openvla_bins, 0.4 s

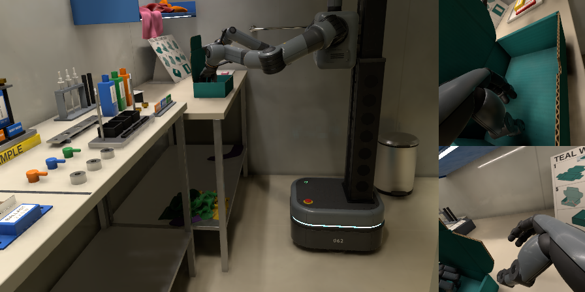R -79 -486 2096, -11 81 -57, -99 -2 17, 57, tips 16 10 124, 27 83 124, 6 84 125, -16 83 121. L -43 -277 1890, 5 95 32, 46 26 -85, 41, tips 16 -18 124, 26 -75 125, 6 -76 125, -15 -76 122. Base. Camera 1187, -5 -94 -33

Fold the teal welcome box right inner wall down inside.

97 147 106 125 134 129 152 128 128 128 128 128 128 128 128 128 128 128 128 128 128 128 128 128 128 118 128 128 128 128 128 128 128 128 128 128 128 127 128 128 128
